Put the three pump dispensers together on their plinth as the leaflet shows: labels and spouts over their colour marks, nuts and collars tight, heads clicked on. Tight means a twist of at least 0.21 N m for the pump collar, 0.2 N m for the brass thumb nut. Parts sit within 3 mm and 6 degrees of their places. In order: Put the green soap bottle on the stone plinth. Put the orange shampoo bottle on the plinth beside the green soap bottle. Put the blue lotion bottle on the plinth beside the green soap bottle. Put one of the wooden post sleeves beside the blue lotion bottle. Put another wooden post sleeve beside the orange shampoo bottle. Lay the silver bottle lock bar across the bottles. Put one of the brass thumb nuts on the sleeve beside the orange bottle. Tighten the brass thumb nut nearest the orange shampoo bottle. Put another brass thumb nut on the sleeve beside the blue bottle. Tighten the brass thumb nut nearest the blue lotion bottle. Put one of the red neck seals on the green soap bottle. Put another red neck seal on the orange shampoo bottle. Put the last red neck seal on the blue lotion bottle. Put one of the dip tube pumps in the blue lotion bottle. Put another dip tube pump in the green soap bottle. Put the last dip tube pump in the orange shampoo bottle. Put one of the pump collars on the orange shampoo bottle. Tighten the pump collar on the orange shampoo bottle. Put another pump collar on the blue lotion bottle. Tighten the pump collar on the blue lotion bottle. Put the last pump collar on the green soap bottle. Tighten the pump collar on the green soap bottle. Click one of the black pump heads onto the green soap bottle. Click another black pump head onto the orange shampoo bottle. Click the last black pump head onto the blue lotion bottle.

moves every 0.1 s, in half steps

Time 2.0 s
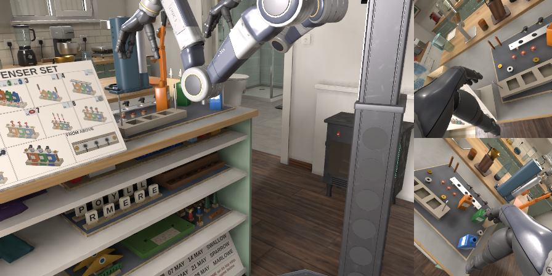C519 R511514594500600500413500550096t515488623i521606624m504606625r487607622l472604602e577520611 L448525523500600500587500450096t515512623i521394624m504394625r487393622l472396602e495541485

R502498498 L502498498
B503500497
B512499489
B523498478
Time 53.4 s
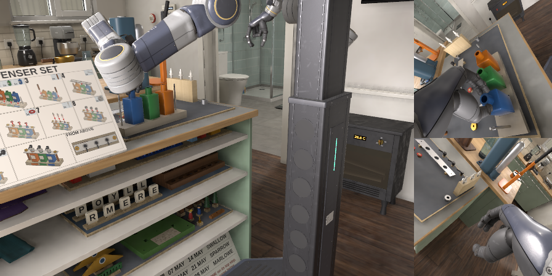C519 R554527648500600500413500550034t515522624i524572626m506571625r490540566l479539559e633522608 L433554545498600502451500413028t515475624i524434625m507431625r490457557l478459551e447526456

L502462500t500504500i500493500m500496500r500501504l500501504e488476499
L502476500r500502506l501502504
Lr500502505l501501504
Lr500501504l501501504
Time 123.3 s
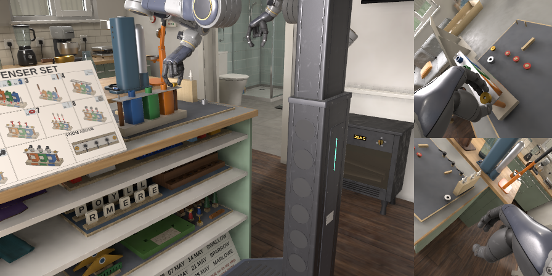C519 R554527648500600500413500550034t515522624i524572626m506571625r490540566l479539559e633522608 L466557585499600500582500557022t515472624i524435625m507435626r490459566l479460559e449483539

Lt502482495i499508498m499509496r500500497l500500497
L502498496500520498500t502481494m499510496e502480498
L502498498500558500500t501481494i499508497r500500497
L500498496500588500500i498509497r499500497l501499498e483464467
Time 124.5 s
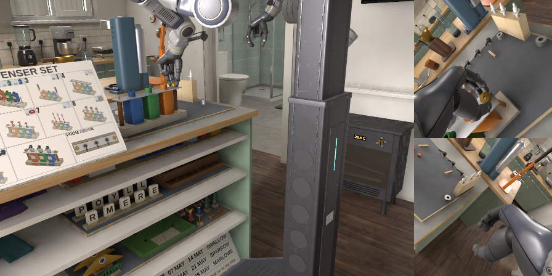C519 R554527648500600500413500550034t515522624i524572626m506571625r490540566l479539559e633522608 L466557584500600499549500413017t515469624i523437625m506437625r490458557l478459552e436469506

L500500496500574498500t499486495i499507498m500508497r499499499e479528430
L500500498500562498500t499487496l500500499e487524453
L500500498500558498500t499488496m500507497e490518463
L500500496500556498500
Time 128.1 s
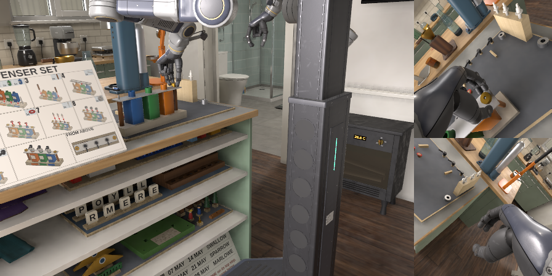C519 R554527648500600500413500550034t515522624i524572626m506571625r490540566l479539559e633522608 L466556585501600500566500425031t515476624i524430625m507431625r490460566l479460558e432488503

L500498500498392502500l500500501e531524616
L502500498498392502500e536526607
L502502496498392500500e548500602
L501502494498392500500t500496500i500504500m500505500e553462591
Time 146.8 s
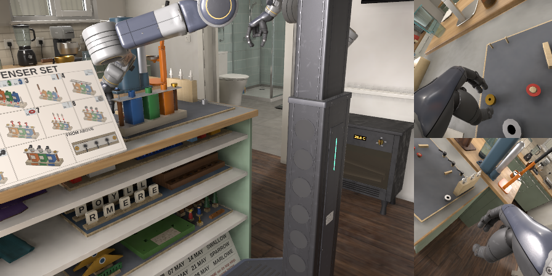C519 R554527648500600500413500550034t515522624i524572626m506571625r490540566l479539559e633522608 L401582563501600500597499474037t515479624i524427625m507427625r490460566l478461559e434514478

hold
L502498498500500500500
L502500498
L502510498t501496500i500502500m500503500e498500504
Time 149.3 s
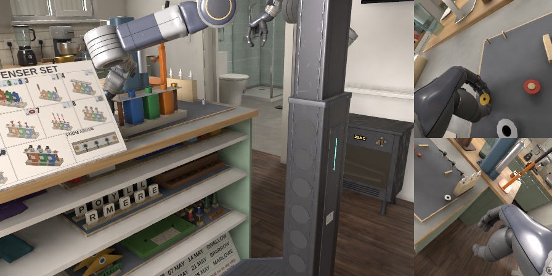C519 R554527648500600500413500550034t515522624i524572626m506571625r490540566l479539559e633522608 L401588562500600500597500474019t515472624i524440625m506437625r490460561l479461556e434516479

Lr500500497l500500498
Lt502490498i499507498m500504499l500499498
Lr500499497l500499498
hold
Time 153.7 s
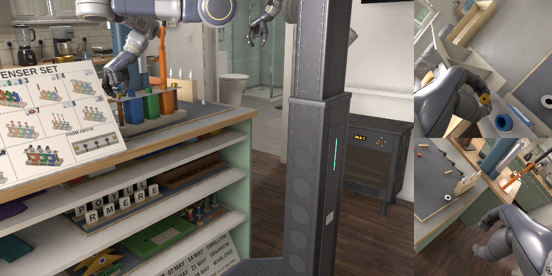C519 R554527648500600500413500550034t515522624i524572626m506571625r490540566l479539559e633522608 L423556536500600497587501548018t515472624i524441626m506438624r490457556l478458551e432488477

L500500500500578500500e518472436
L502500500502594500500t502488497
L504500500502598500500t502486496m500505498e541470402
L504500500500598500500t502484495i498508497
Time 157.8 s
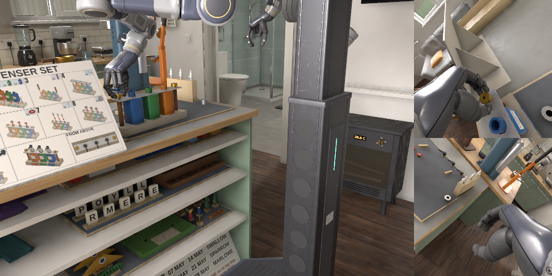C519 R554527648500600500413500550034t515522624i524572626m506571625r490540566l479539559e634521608 L424556536499600501567500574022t515471624i524436626m507434625r490460566l479461560e431485482

L502498498498490498500t500494498i499504499m500503499r500500499l500500499
Lt501486495i499507497m499507497r500500497l500500498
L502498496500522500500t502480493i498511496m499510496l501500497e503478494
L502500496500560500500m499510496r500500497
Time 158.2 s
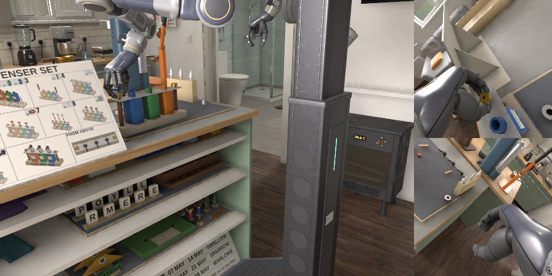C519 R554527648500600500413500550034t515522624i524572626m506571625r490540566l479539559e634521608 L424556536500600500575500566017t516469623i524438625m506436625r490460564l479461557e431481483

L502498496500584500500t501480493i498510497m500511496r500500497l501499497e512484437
L502498496502594500500t501479493m500510496r500500497e520502412
L500498496502596500500t500479493i499511497r500500497l500500498
L500498496500596500500t499480493r500500497l500500498
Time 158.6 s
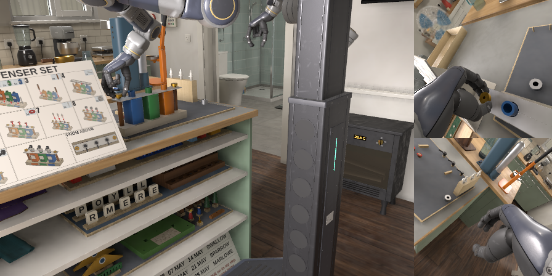C519 R554527647500600500413500550034t515522624i524572626m506571625r490540566l479539559e634521608 L424556536501600500600499503017t517468624i524438625m506436625r490460560l479460554e436479466

L500500496500594500500t499481494i499510497m500509497l500500498e547478407
L500500498500590500500t499483494i498508497m500508497r500499497l500499498e550494411
L500500498502584500500t498486496i498507498m500507498l500499498e549504423
L500500496502574500500t498487496i499506498
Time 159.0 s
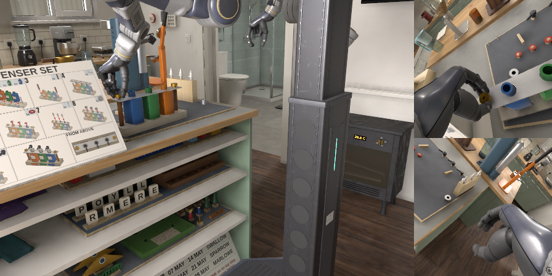C519 R554527648500600500413500550034t515522624i524572626m506571625r490540566l479539559e634521608 L424556536501600499585499447017t516469624i523438625m506436625r490460558l479460552e446477447

L500500496502568500500m500506497r499499499l500499499e534492459
L500500496502562500500t498488496m500506497e525494471
L500500498502558500500r499498499e514502483
L498500498500554500500t499487496e506522483
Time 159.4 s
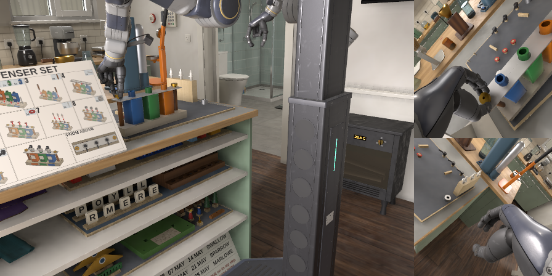C519 R554527648500600500413500550034t515522624i524572626m506571625r490540566l479539559e633521608 L424556535500600499547499412017t515469624i524438625m507436624r490458556l478459551e451475442

L498500498500552500500t500486495m499508497e504562478
L498500498502560500500t500485495e502614478
L498498498502570498500i498507498e497638492
L500500498502566498500t500484495
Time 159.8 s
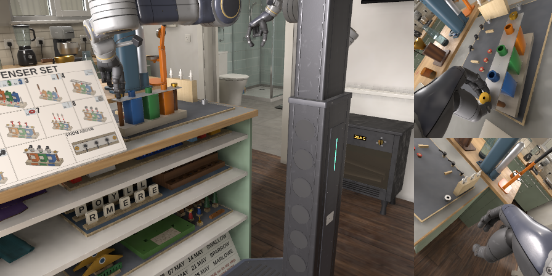C519 R554527647500600500413500550034t515522624i524572626m506571625r490540566l479539559e633521608 L424556535500600499509499400017t516469624i524438625m506436624r490458556l478459551e451495438

L500500500502538500500t499484495
L500498500
L500498500500502500500
hold
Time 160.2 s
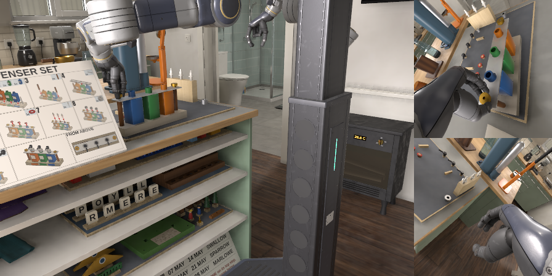C519 R554527647500600500413500550034t515522624i524572626m506571625r490540566l479539559e633521608 L424556535500600500491500400017t516469624i523438625m506436624r490458556l478459551e450500439

hold
Lt499489497i500505499m500505499
L500498500500494500500t500498500i500501500m500501500
L500498500500468500500t500501500i500499500m500499500
L500498498498442500500t500502500i499497500m500497500e511448485
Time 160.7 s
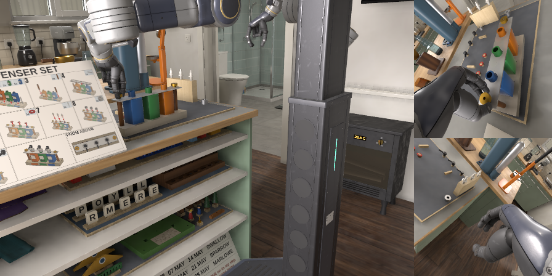C519 R554527648500600500413500550034t515522624i524572626m506571625r490540566l479539559e633521608 L424556535500600500501500400020t516471624i524438625m506436625r490458556l478459551e451499438

L500498498500432500500t500503500i499496500m500496500
L502498498500434502500i500497500m500496500e502424502
L504498498500440500500t500502500i500498500m500499500e494430517
L504498500500442500500t500502500i500497500m500499500r500502502l500501502
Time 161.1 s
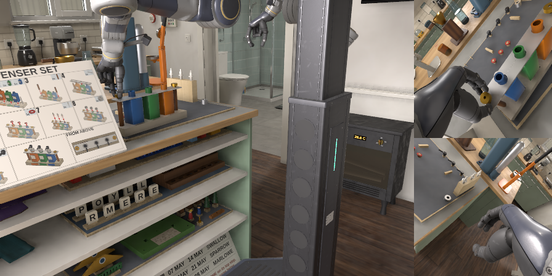C519 R554527648500600500413500550034t515522624i524572626m506571625r490540566l479539559e633521608 L424556535500600499547499412026t516474624i523433625m506432625r490458556l478459551e452484438

L502498500500436500500i500497500r500502506l500502505
L500498500502430500500t500502500m501499500l500501504
L500496500502424502500m501499500
L500496500500414502500r500500502l501500502e450532561
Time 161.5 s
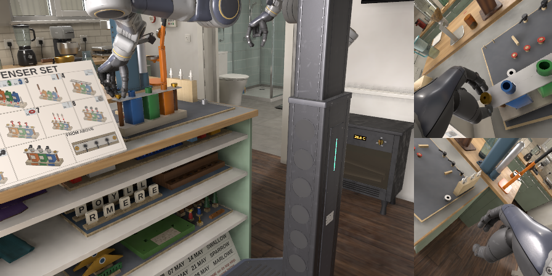C519 R554527647500600500413500550034t515522624i524572626m506571625r490540566l479539559e633521608 L424556535501600500584500446030t515475624i523431625m506431625r490460562l478460555e447487443

L500498500500404500500r500500502
L500500500498402500500e440526602
L500502500498402500500t500496500i500505500m500504500r500500503l500501503
Re500502498 L502504498498400500500e460518608
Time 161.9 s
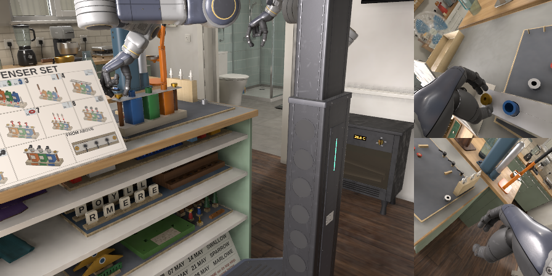C519 R554527648500600500413500550034t515522624i524572626m506571625r490540566l479539559e633521608 L424556536500600501600500506030t515476624i523431625m507431625r490460564l479460557e435494463

L504504498498412500500m500504500
L504500498498450500500t500497500i500504500m500504500
L504500496498484498500t500497499i500502499m500501499
Lt501486496i499507498m499507497r500500498l501499498
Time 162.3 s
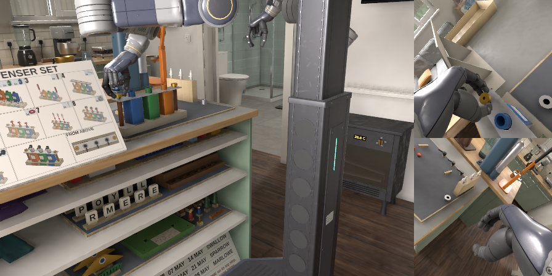C519 R554527648500600500413500550034t515522624i524572626m506571625r490540566l479539559e633522608 L424556536499600501585500553021t516471624i523436625m507435625r490460566l478461560e432497474

L502500496500512498500t502477492i499511496m499510495r500500497e502486496
L502500498500548500500t502476491i499512496m499511496l501499497
L502498496500582500500t502474490i498513495m500512495r500500497l501500497
L502498496500596500500t501476491i498512496m500511496r500500497l501500498e535468402
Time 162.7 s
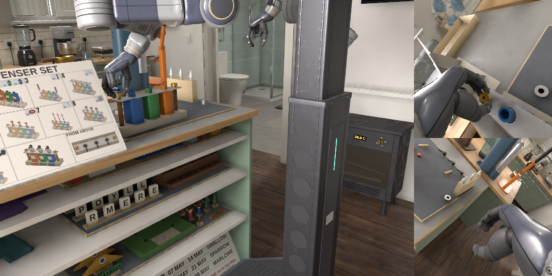C519 R554527648500600500413500550034t515522624i524572626m506571625r490540566l479539559e633522608 L424556536500600500597500523016t517468623i524438625m506437624r490460563l479460556e434493466

L500500496500598500500i498513496m500512496l500500498e546466397
L500500496500600500500t500478492i498512496m499511496r500500497l500500498
L500500496500596500500t500479493i498510497m499510497l500500498e558468414
L502500496502588498500t500481494i498509497m500508497r500499497l500499498
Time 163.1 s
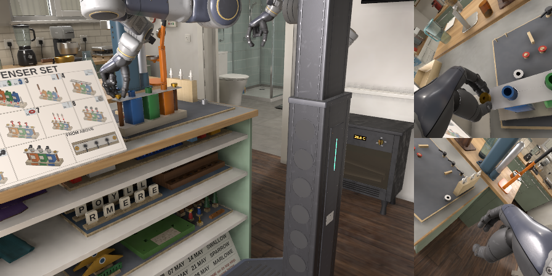C519 R554527648500600500413500550034t515522624i524572626m506571625r490540566l479539559e633521608 L424556536500600499587500452016t516469624i523438625m506437624r490460559l479460554e445486446

L502502496502580498500t500484495i499508498l500499498
L500502496502570500500t499486496i499508498m500507498r500499498
L500500496502560500500t499487496i499507498r500499498l500499498
L500500498502556500500t499488496i499506498m500506498
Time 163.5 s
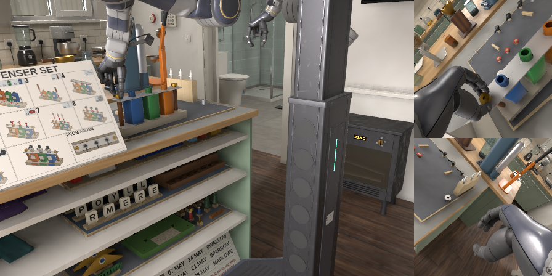C519 R554527648500600500413500550034t515522624i524572626m506571625r490540566l479539559e633522608 L424556535500600499550499414017t516469624i523438625m506436625r490459557l478459552e451478440

L498502498500556500500t500489497r500499499l500499499e503548486
L498500498500562498500i499505498m500505498r500498499e500608482
L498500498502568498500e496626496
L500500498502560498500t499487496
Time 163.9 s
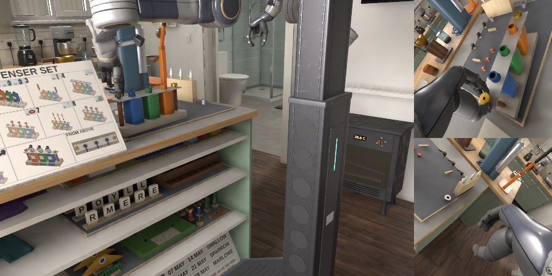C519 R554527647500600500413500550034t515522624i524572626m506571625r490540566l479539559e633522608 L424556535500600500507500400018t516470624i523438625m506437625r490457556l478458551e451495438

L500500500502534498500
L500500500t499486496i499507498m500506498
L500500500500502500500t499485495
hold
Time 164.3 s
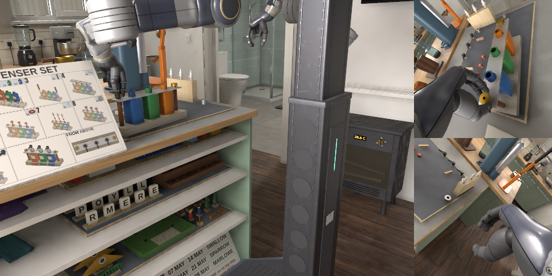C519 R554527647500600500413500550034t515522624i524572626m506571625r490540566l479539559e633522608 L424556535500600500491500400018t516470624i523438625m506437625r490457555l478458551e450500439

L500500500
Lt499491498i499504499m500504499
Lt500499500i500501500m500501500
L500500500500488500500t500501500i500499500m500499500
L500500500500460500500t500502500i500497500m500497500e511466485
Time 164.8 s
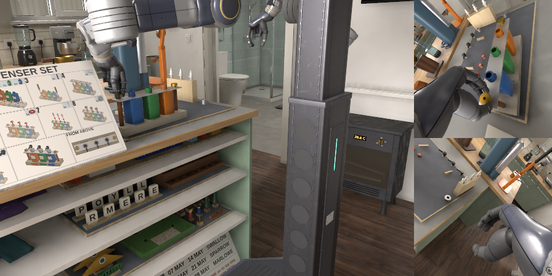C519 R554527648500600500413500550034t515522624i524572626m506571625r490540566l479539559e633522608 L424556535500600500494500400020t516471624i523437625m506436625r490457555l478458551e451499439

L500500498500440500500t500503500i500496500m500496500
L502498498500432500500t500503500i500496500m500496500
L504496498500432500500e502462502
L504496500500434500500i500498500m500498500r500502502l500501502e496486502
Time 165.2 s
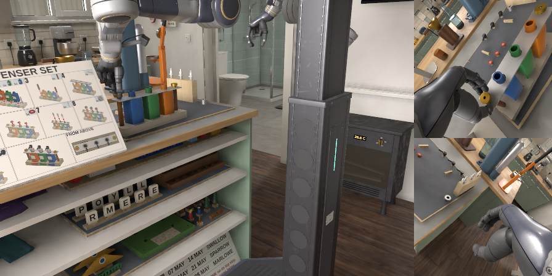C519 R554527648500600500413500550034t515522624i524572626m506571625r490540566l479539559e633522608 L424556535500600499541499409027t516475624i523433625m506432625r490457555l478458551e452489437

L502498500500430500500t499501500i500498500r500501504l500501503
L500498500500426500500t499501500r500502507l501502506
L498496500500422502500m500499500l501501504
L498496498500414502500i500499500r500501503
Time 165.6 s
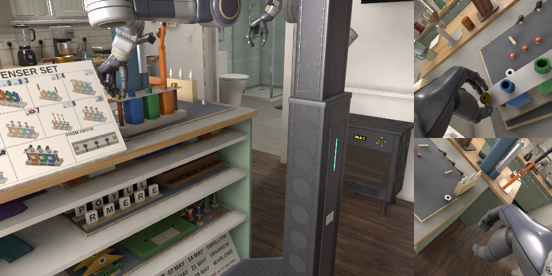C519 R554527647500600500413500550034t515522624i524572626m506571625r490540566l479539559e633522608 L424556535501600500582499443030t515475624i523431625m506431625r490459562l478460556e448492442

L500498498500404500500t500501500r500500502l500500502e442530584
L502500500500400500500r500500502
L502500500498400500500e444522612
L502502498498398500500r500500502l500500502e453488617
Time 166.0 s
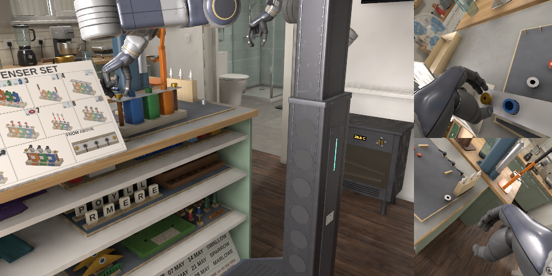C519 R554527648500600500413500550034t515522624i524572626m506571625r490540566l479539559e633522608 L424556536500600501599499512031t515476624i523430625m506430625r490459564l478460558e436499461

Re500500500 L502502498496398500500t500498500i500501500m500502500r500501502l501501502e463448614
L502502498496400500500t500496500i500504500m500504500e476428609
L504500498498402498500t500496500m500504500e489428592
L504498498500432498500t500496500i500504500m500504500e500442560
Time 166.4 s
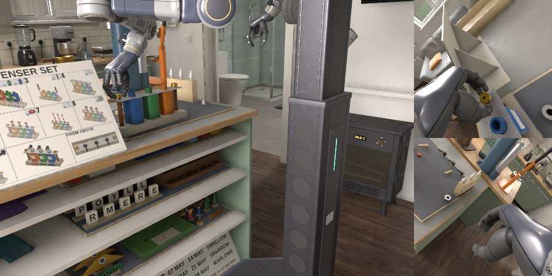C519 R554527648500600500413500550034t515522624i524572626m506571625r490540566l479539559e633522608 L424557535499600500572500570026t515474624i523433625m506433625r490460566l479461560e431486482

L502498498500472500500t500496500i500504500m500504500
Lm500499500e501488510
L502498498500502498500t500492498i499503499m500504498r500500499l500500499
L500500498500532498500t502480493i499509497m499510496r500500497l500500498e505472493
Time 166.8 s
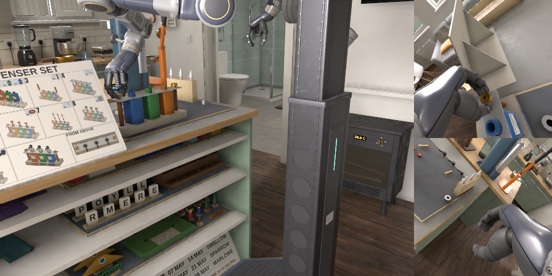C519 R554527647500600500413500550034t515522624i524572626m506571625r490540566l479539559e633521608 L424556535500600500555500583021t515470624i524436625m506434625r490460566l479461560e431481486

L502500498500570500500t502478492i499510497m499511496l501500497e509474467
L502498496500590500500t501483494i499509497m500509497r500500497e508502433
L502498496500596500500t500482494m500510497r500500497l501499497e512518412
L500498496500596500500t500481493i498510497m500511496r500500497e521516404
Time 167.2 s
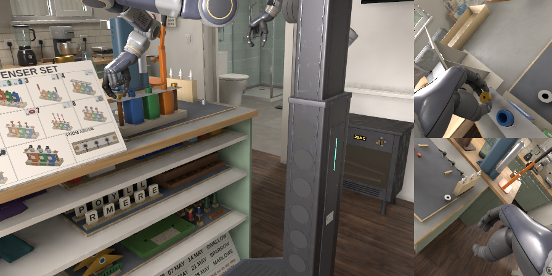C519 R554527648500600500413500550034t515522624i524572626m506571625r490540566l479539559e633522608 L424557536500600500593500536017t516468624i524437625m506436625r491460562l480461556e433480473

L500498498500594500500t500479492r500500497l500500498
L500498498502594500500t500480493m500510496r500500497l500500498e546482397
L500498498502596500500t500481494i499508498m500509497l500500498
L500500498502590500500t500483494m500508497r500499498l500499498
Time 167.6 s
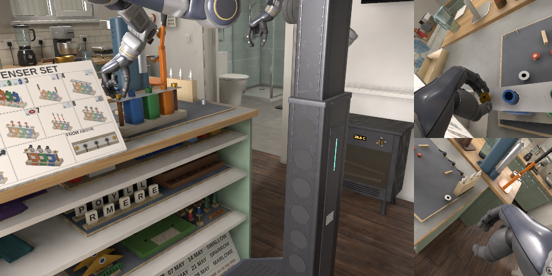C519 R554527647500600500413500550034t515522624i524572626m506571625r490540566l479539559e633522608 L424557535500600500597499475017t516469624i524437625m506437625r491460559l479461554e442478452

L502500498502582500500t499484495i499507498r499499498l500499498e546488437
L502500498500574498500t499486495i499506498m501507497e534488459
L500500498500564498500t499487496r499499499l500499499e524490474
L500500498502556500500t499488496i499505498e516508480
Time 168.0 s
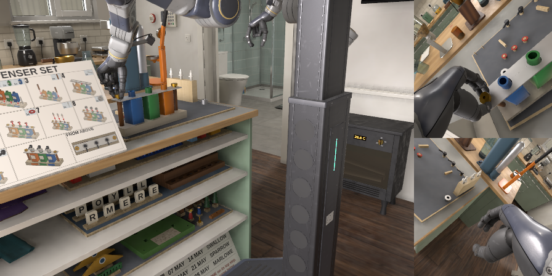C519 R554527647500600500413500550034t515522624i524572626m506571625r490540566l479539559e633522608 L424557535501600499562499421017t516469624i524437625m506436625r490459557l479459552e450475443

L502500498502552500500t500486496r500498499l500499499e510522481
L500500498500554500500e504542482
L500500498500558500500t500484495i499506498m499508497e500586482
L502498500502558500500t500483494i499507498r500499499e500612484
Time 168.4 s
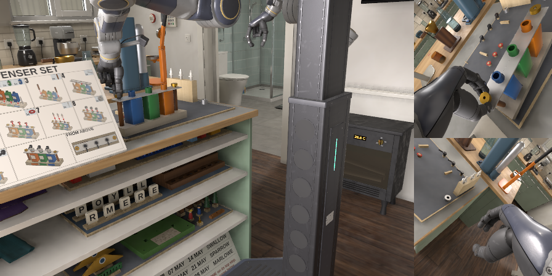C519 R554527648500600500413500550034t515522624i524572626m506571625r490540566l479539559e633522608 L424557535500600499526499403018t516469624i524437624m507436625r490458556l478458551e451485438

L502498500502548500500
L502498500500526500500m500508497
hold
hold
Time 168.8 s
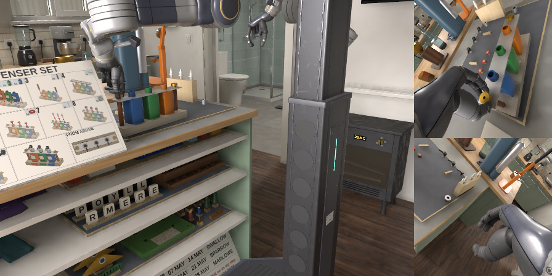C519 R554527647500600500413500550034t515522624i524572626m506571625r490540566l479539559e633522608 L424557535500600500504500400017t516469624i524438625m506436625r490457556l478458551e451495438

hold
Lt500490497i499504499m500505498
L502498500500496500500t500499500i500501500m500501500
L502498500500474500500t500501500i500499500m500499500e504470496
L502498498500450500500t500502500i500497500m500497500
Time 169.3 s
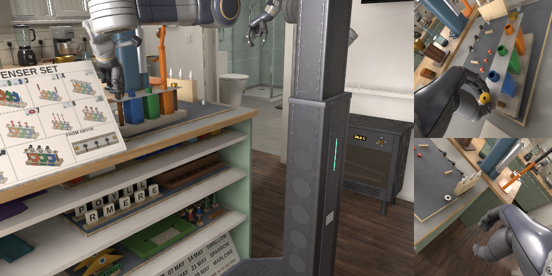C519 R554527647500600500413500550034t515522624i524572626m506571625r490540566l479539559e633522608 L424556535501600500512500401020t515471624i524437625m506436625r490457556l478458551e451493438

L502498498498440502500t500503500i500496500m500496500e501412508
L502498498500440502500i500496500e496412520
L502498498500442500500m500498500
L502498500502444498500t500502500m500498500r500501502l500501501
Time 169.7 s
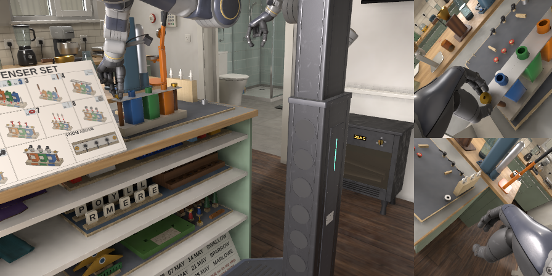C519 R554527648500600500413500550034t515522624i524572626m506571625r490540566l479539559e633522608 L424556535500600499553499415027t515474624i524433625m506432625r490457556l478458551e451478440

L502498500500436500500t500502500i500498500r500502506l500502505
L502496498500426500500r500501505l500502504
L500496498500416502500r500501503l501501506
L500498500500408502500r500502504e443532576
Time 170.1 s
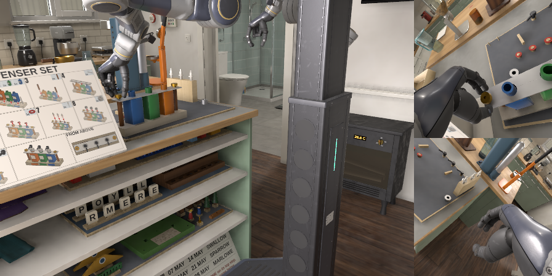C519 R554527647500600500413500550034t515522624i524572626m506571625r490540566l479539559e633522608 L424556535501600500589499454030t515475624i524431625m506431625r490459561l478461555e445484446

L500500500500404502500l501500504
L500500500498404500500l500500502e446528604
L502502500498402500500t500496500i500503500m500504500r500499503l500500502
L504504498498402500500e466504602
